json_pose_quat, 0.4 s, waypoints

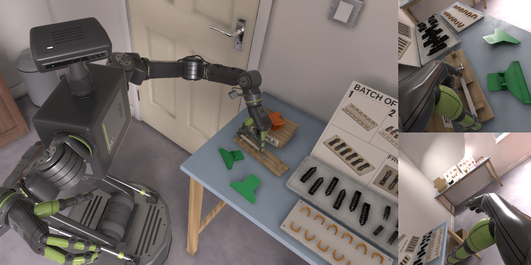R 224 -405 336, 85 46 -27, 49 -87 6, 96, tips 15 -12 123, 21 106 124, 4 106 125, -13 107 122, -28 104 102. L 542 149 27, -17 -21 -96, -78 62 0, 70, tips 15 11 123, 15 -104 124, 6 -43 74, -10 -40 66, -22 -39 60. Base. Camera 447 -649 892, -8 68 -73, 98 17 5
{"right": {"position": [0.224, -0.405, 0.336], "rotation": [0.128, -0.767, -0.220, -0.589], "gripper": 0.096, "thumb": [0.015, -0.012, 0.123], "index": [0.021, 0.106, 0.124], "middle": [0.004, 0.106, 0.125], "ring": [-0.013, 0.107, 0.122], "little": [-0.028, 0.104, 0.102]}, "left": {"position": [0.542, 0.149, 0.027], "rotation": [0.120, 0.430, -0.893, 0.057], "gripper": 0.070, "thumb": [0.015, 0.011, 0.123], "index": [0.015, -0.104, 0.124], "middle": [0.006, -0.043, 0.074], "ring": [-0.010, -0.040, 0.066], "little": [-0.022, -0.039, 0.060]}, "base": [0.000, 0.000, 0.000]}

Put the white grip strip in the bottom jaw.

{"left": {"position": [0.542, 0.149, 0.025], "rotation": [0.120, 0.429, -0.893, 0.058], "gripper": 0.062, "thumb": [0.015, 0.001, 0.124], "index": [0.015, -0.095, 0.125]}}
